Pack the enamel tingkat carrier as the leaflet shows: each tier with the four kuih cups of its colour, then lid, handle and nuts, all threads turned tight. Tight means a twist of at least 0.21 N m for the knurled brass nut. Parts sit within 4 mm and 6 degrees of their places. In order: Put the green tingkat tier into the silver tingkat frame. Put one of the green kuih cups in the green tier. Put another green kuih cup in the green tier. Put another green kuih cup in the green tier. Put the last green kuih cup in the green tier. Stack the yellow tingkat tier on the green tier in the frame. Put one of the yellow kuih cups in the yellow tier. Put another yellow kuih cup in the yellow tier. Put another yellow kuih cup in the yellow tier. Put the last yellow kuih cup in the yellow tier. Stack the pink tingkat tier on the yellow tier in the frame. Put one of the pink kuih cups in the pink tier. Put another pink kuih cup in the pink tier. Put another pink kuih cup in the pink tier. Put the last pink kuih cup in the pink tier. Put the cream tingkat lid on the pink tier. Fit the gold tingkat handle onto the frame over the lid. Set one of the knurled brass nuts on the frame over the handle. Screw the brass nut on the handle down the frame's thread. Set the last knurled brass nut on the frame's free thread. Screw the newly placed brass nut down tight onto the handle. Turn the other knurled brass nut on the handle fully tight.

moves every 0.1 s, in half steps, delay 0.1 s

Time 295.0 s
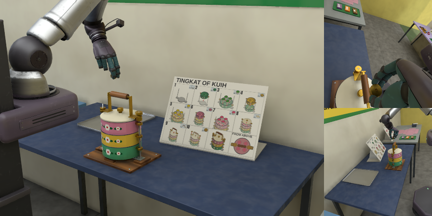C517 R451580622517598506533500405020t515529624i524563625m507565625r490542556l478542551e458489569

R432586542
R461594521501508502500
R483584506
R493558500
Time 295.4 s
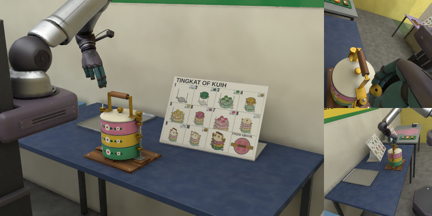C517 R440593629517598504525499403020t516529624i524563626m507565625r490543556l478542551e454499583

hold
hold
R501502497
hold
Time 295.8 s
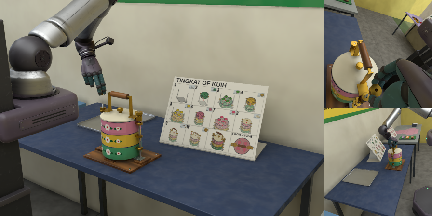C517 R439598629517598504524500403020t516529624i524563626m507565625r490543556l478542551e454503586

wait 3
R503498493
Rt501514497
hold
hold
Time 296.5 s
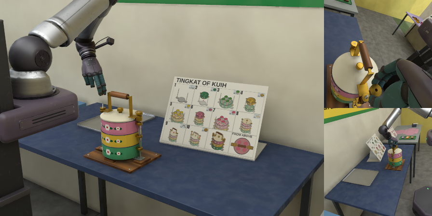C517 R440598629517599504524500403020t516529625i524563626m507565625r490543556l478542551e455503586

hold
R501514497
R502528499500502500500
R502544499
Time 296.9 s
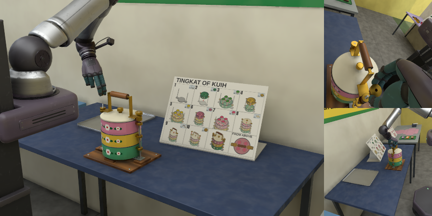C517 R440599629517599504524500403020t516529625i524563626m507565625r490543556l478542551e455503586

R501548502500504500500
R500540500500512500500
R500528500500518500500
R501516497500522500500
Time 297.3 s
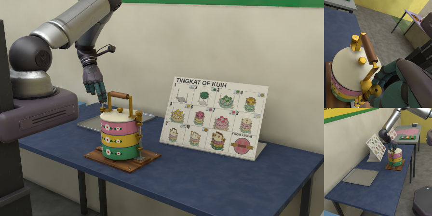C517 R440607629517599503521500402020t516529625i524563626m507565625r490543556l478542551e455508588

R501508497500520500500
R500504496
hold
R501500497t500514496m499494498
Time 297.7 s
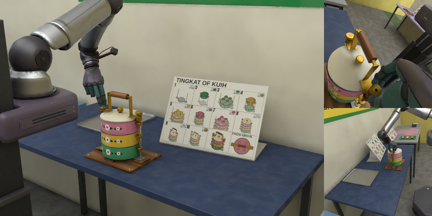C517 R440608629517599501511500401020t516529625i524563626m507565625r490543556l478542551e456510589

hold
hold
R501502497500504500500
R501506497502508499500
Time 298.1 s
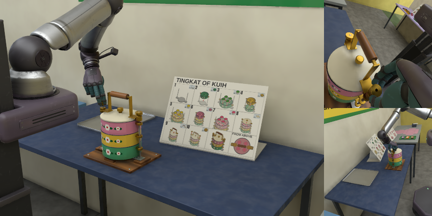C517 R440609629517599501510500401020t514529625i524563626m506565625r490543556l478542551e456511589

R501508497500516500500
R499510498500522500500
R499508498500538500500
R499506498500558500500
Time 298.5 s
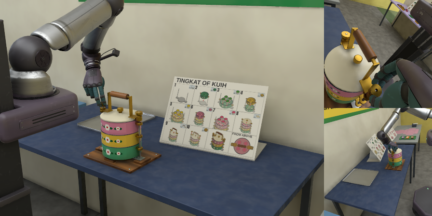C517 R440610630517598500501500400020t514529625i524563626m506565625r490543556l478542551e456512590

R499502498501592502500
R500502500501622502500e555526467
R501502502501644502500e588546441
R501502502500652500500t503514496e620574408
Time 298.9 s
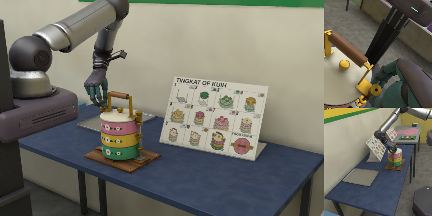C517 R440611630515598492452500412020t514529625i524563626m506565625r490543556l478542551e461515588

R503502501500656500500e633586377
R504500500501654502500e623576360
R504500500501638502500e597558364
R503498501501614502500
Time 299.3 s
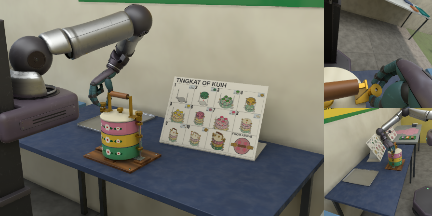C517 R440611630505598483402501479020t515529624i524563625m506564625r490543556l478542551e480526571

R502500499501576502500
R500500500
hold
hold
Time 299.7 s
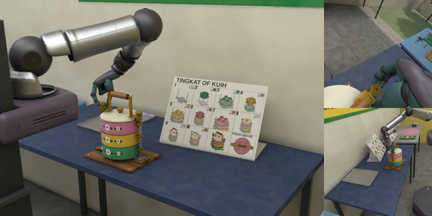C517 R440611629497598482402500520020t515529624i524563626m506564625r490543556l478542551e488529557

hold
R500498500500498500500t501511497i498494498m500497499
R500498500500492500500t500504499i499498499m500499499
R498498501500478500500t500499500i500501500m500501500
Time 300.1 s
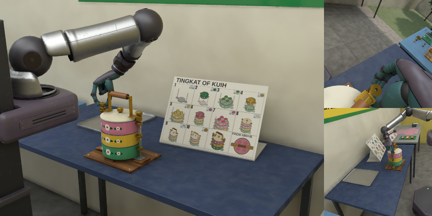C517 R440611630496598482402500521020t515529624i524564626m506565625r490543556l478542551e488529556

R497498499500458500500t500497500i500503500m500503500
R496498500502422499500t500496500i500503500m500504500
R495500499502388499500m500503500
R493500497500364500500m500501500
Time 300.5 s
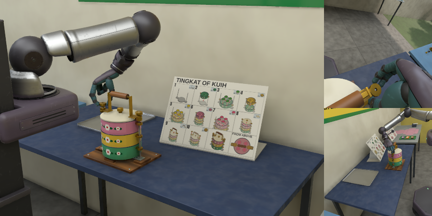C517 R440610630501599483400500493028t515525625i524568626m506568625r490543556l478542551e486530561

R492498495499354498500i500502500m500499500r500499502l500499501
R494498494497352499500i500501500r500498503l500498504e430506596
R496496493499350498500m501500500r501497504l501497504e430480580
R498498492499350498500r500499505l501499505e422444568
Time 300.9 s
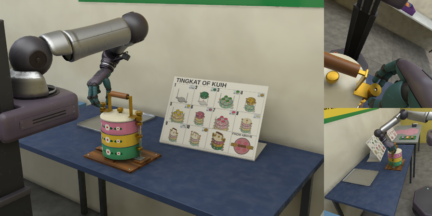C517 R440611630513599490435501424029t515524624i524569626m506568625r490541559l478540553e476532578

R498496492499352498500r500500504e425424553
R500496493499368498500t500501500i499500500r500500504l501500503
R500496493497390499500r500500502l500500502
R501496495499428498500r500500502l500500502
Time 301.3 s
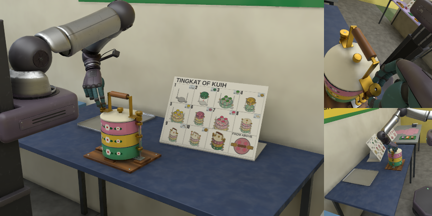C517 R439611630517599503509501400029t515525624i524569626m507569625r490541564l479539558e465523587

Rr500500502
R501498497
hold
hold
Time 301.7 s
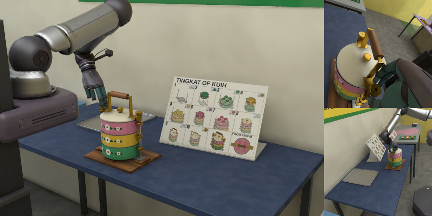C517 R440610630517598506532500405029t515525624i523569626m507569625r490541566l478539559e463520588

hold
R501498497498504501500t500505500i500494500m500496500
R501498497498506501500
R501500497498510501500t500505500i500494500m500496501
R501500497500514500500t500502499i500498499m499500500
R501500497500526500500t500507498i500497499m499498499r500500499l501500499
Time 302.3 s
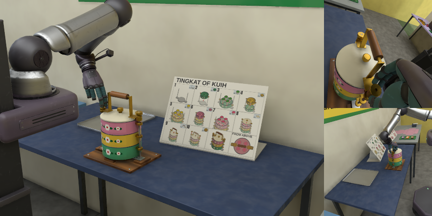C517 R440610629516599505530500404023t515528625i524565626m507566626r490541566l478539559e463520588

R501500497500544500500t501511497i499495498m500496498r500500497l501500497
R502500499500578500500
R502498499500608500500t502507498i499496499m500497499r500500497l501500497
R501498502500632500500t502508498r500500497
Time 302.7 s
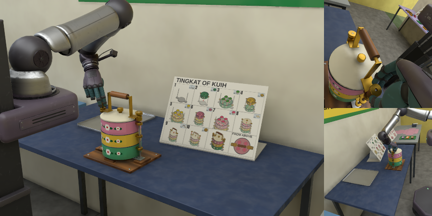C517 R440611629517599501508500400021t514529624i524564625m506565625r490540564l479539557e464522588

R503498501500642500500t502509498i499495499r500500497l500500498
R504498502501646502500t502511498m500496499r500500497l500500498e565520437
R504498502501646502500t502511497m500496498l500500498
R504498500501646502500i499494498r500501497l500501498e584520395
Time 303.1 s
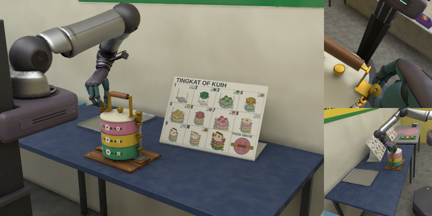C517 R440611630514598489437500422021t515529624i524564626m506565625r490540560l479539554e471525582

R504498500500644500500l500501498e588532376
R504498500501630502500e578530378
R504496500501606502500r500501499l500501499e562532390
R503496498501570502500
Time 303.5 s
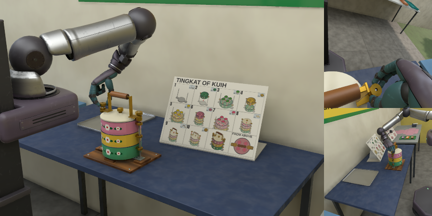C517 R440611630502598482400500490020t515529624i524564625m506565624r490541557l479540552e484529565

hold
Rt503510498r499501499
hold
hold
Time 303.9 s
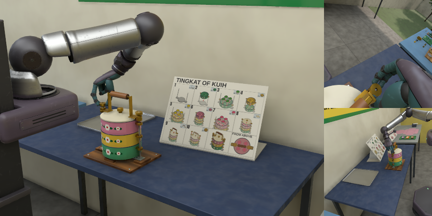C517 R440611630496598483402500521021t515529624i524565625m506565625r490542557l478541551e489531555

R499498498
Rt501505499i499497499m500498499
R499498498502496499500t499500500i500499500m500499500
R499498498500486500500t500498500i500502500m500502500
R499498498500470500500t500497500i500503500m500503500
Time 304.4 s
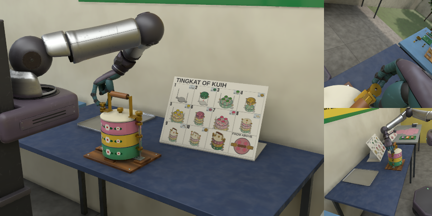C517 R440611630496598483402500521022t515529624i524565626m506566625r490542556l478541551e489531555

R497498499500440500500
R495500499500404500500
R493500497500374500500
R493500497500358500500t500499500m500499500r500499502l500499502
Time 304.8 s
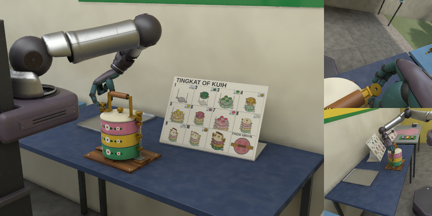C517 R441610630501599483400500493027t515526624i524568626m506568625r490542556l478541551e486533563

R492498495500352500500m500500501r501497503l500499503
R494498494499350498500r500499506l501497504
R496496493499350498500r500499504l501499505e418444580
R498496492499350498500e416418565
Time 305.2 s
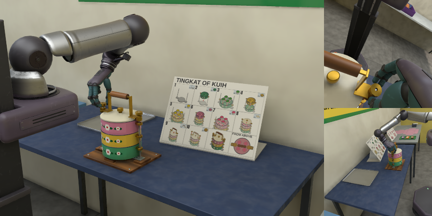C517 R440611630512599490436500423028t515525624i524568626m506569626r490540560l478540554e476534579

R500496493499360498500r500500502l500501503e423408547
R500496493499378498500r500500502l500500502
R501496495499410498500r500500502
R501498495499448498500r500500502
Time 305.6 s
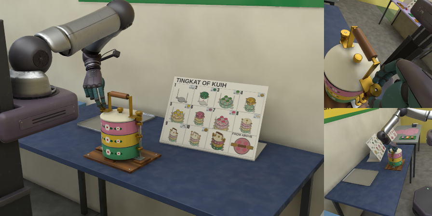C517 R440611630517599502510500401028t515525624i524568626m506569626r490540564l478539559e464521588

Rr500500502
hold
hold
hold
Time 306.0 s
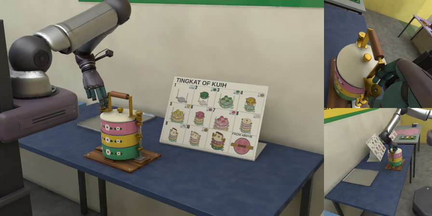C517 R440611629516599505532500405028t515525624i524568626m506569626r490540566l478539559e462518588

R501498497500502500500t500505500i500494500m500494500
R501498497500506500500
R499498498500510500500t500505500i500494500m500494500
R499498498502514499500t500502500i500498500m500498499
R500500500503526501500t500506498i499497499m500496498r500500499
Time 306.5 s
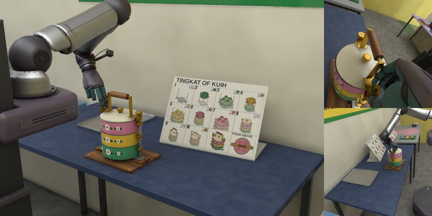C517 R440610629517598505530499405022t515527625i524564626m506565626r490540566l478539559e462518588

R500500500501542502500t501511497i499495498m500494497r500500497l501500497
R500500500501578502500t502512497i499494498m500493497
R501498502500610500500r500500497
R501498502500632500500r500500497l501500498
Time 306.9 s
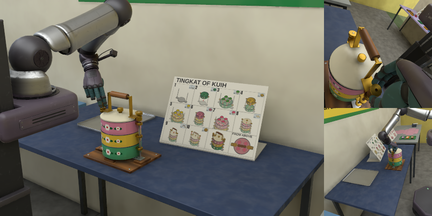C517 R440611629517599502509500400020t515529624i524564626m507565626r490540564l479539557e463520588

R502498503500642500500r500500497l501501498
R504498502500644500500r500500497l500500498
R504498502501646502500r500500497l500500498e575518419
R505498501501646502500e590532394
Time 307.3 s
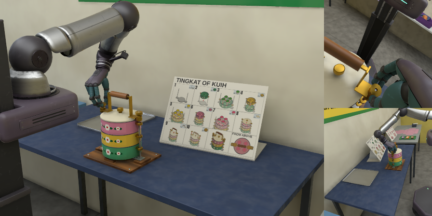C517 R440611630514598489438501422020t515529624i524564626m507564626r490540560l479540554e470524583

R507498500501644502500i498494498r500501498l500501498e596546374
R506498499501628502500e583540375
R504496500501606502500
R502496499501570502500i499493498r500501499l500501499
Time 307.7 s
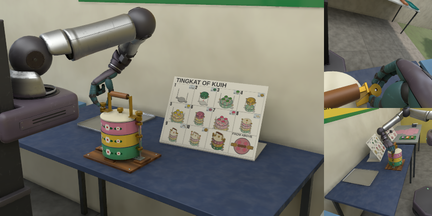C517 R440611630502598482400500490020t516529624i524564626m507565626r490540558l479540552e484529565

R502498499
hold
Rr499501499
hold
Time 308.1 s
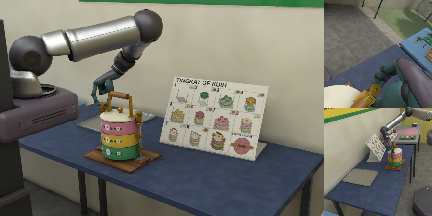C517 R440611630496598482402500521020t516529624i524564625m507564626r490541557l478541551e488529556

hold
R500498500502498499500t500506499i499497499m500497499
R500498500502492499500t500499500i500499500m500499500
R500498500502476499500t500498500i500502500m500502500
R499498498500456500500t500496500i500504500m500504500r501500500
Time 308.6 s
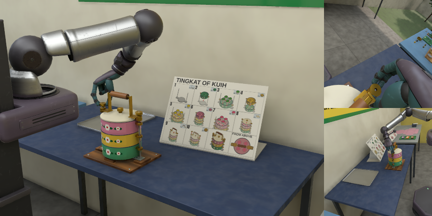C517 R440611630496598483402500519023t516527625i524565626m507565626r490542556l478541551e488529556

R496498498500420500500
R495500496500388500500
R493500497500366500500
R492500495499354498500i500501500r499500503l500500503
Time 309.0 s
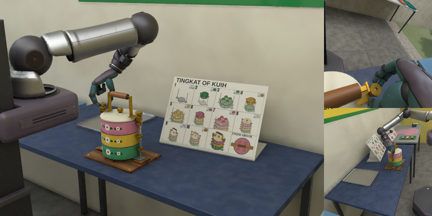C517 R440611630504599484403500474029t516524625i524569626m507569626r491542556l478541551e484532566

R494498494499350498500r499499504l500499503
R494498494499350498500t500501500r500499507l501498506
R496496493499350498500i499500500r500499505e422446568
R498496492499352498500r500499504l500500503e426428552
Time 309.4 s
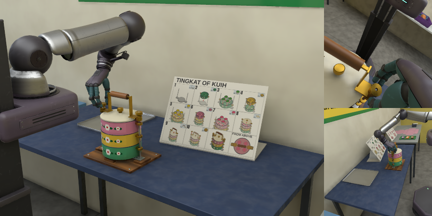C517 R440611630515599493453501412030t516524625i524569626m507569626r490541562l479540556e474532581

R499496491499368498500r500500502l500500502e443430533
R500496493499392498500r500500502
R501498495499430498500t499500500
R502498496499462498500l500500501
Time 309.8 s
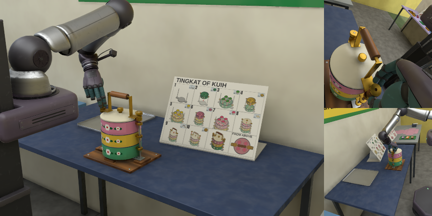C517 R440611629516599504523501403029t516525625i523569626m507569626r490540566l479539559e464521588

hold
hold
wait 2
R500500496500504500500t500506500i500494500m500494500
R500500496500508500500
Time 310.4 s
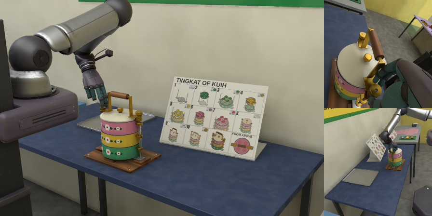C517 R440611630517598506533500406029t515525625i523569626m507569626r490540566l478539560e463520588

R501500497500512500500t500506500i500494500m500493500
R501500497500514500500t500503499i500498499m499497499
R499500498501526502500t501507498i500497499m499496498r500500499l500500499
R500500500501544502500t502512497i499495499m499494497r500500497l501500497
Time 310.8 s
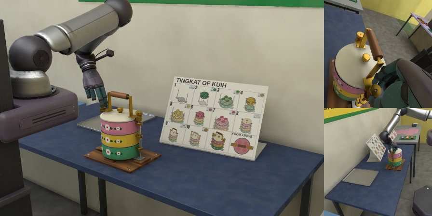C517 R440611629517598505528500404022t514527625i524564626m507565627r490540566l478539560e463520588

R500500500501578502500t502514496i499494498m500493497
R501500502500610500500r500500497l501501497
R501500502500632500500t501512497r500500497
R504498502500642500500r500500497l500500498
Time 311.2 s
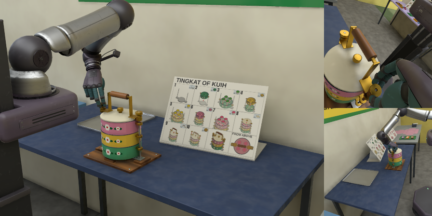C517 R440611630517599499492500400020t515529624i524564625m506564626r490540563l479540556e465523587

R504498502500646500500r500500497l500500498e563520438
R504498502500646500500
R505498501501646502500t502512497r500501497l500501498e582518396
R506498499501644502500e587526377
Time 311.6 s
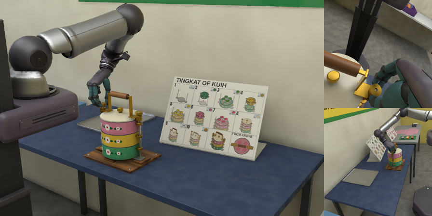C517 R440611630512598487422501437020t515529624i524564625m506564626r490540559l479540554e474526579

R506498499501628502500e576524379
R504498500501606502500r499501499l500501498e558518392
R502498499501570502500
hold
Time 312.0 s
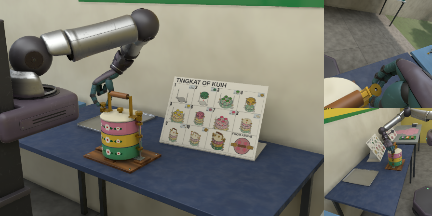C517 R440611630499598482400500506020t515529624i524564625m506564626r490541557l478541552e486529561

Rt501512497r500501499
hold
hold
R501498497502498499500t501509498i499495499m500495498
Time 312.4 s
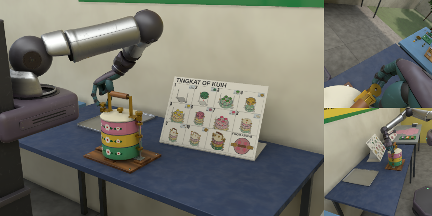C517 R440611630496598483402500522020t515529624i524564625m506564626r490542556l478542551e488529556

R499498498502492499500t500503499i500498499m500498499
R499498498502478499500t500499500i500501500m500501500
R499498498500458500500t500497500i500503500m500503500
R496498498500422500500t500496500i500504500m500504500
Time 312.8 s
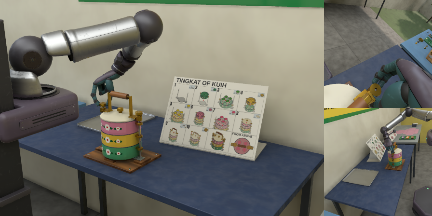C517 R440611630497599483401500515023t515528625i524566625m507566626r490542556l478542551e488529557

R495500496500388500500
R493500497500364500500i500501500
R493498497499354498500r500499504l500499503
R492498495499352498500e429506599
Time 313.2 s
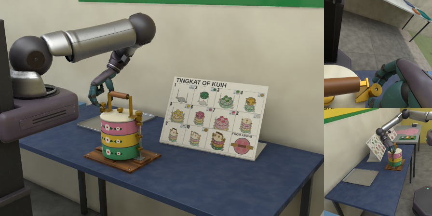C517 R440611630507599486410500456030t515524624i524569625m507569626r490542556l478542551e482533570

R494498494499350498500t500501500r500497504l501498505e427480584
R496498493499350498500r500499505l500500503e420442572
R498496492499352498500l500500503e426426555
R500496493499368498500r500501503l500500502e444432532
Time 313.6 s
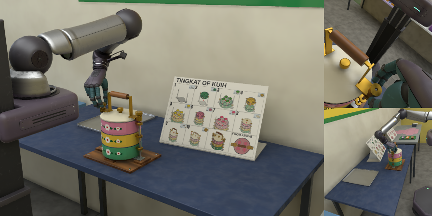C517 R440611630516599496472501404029t515525624i524569625m507569626r490540563l478540556e471530584

R502496492499390498500r500500502
R501498495499428498500r500500502l500500501
Rl500500501
hold
